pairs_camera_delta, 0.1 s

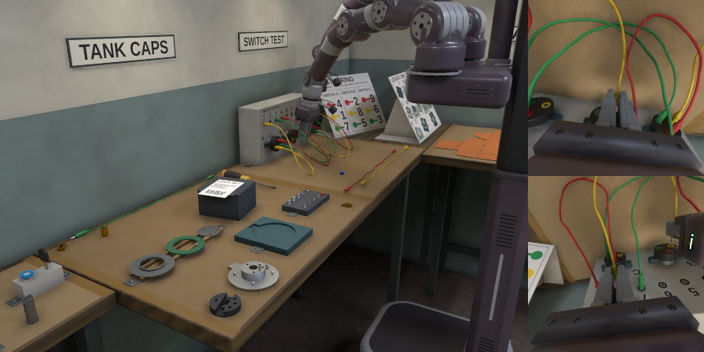R 190 -260 1716, -13 90 41, -53 28 -80, 10. L 147 -139 1619, -13 91 40, -53 28 -80, 9. Base. Camera 468, -2 -95 -32

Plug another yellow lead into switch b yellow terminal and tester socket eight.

R: position x=-3 y=-1 z=+1 grip=-10 | L: position x=-1 y=+0 z=+1 rotation rx=+0.2 ry=+0.1 rz=-0.4 grip=-9
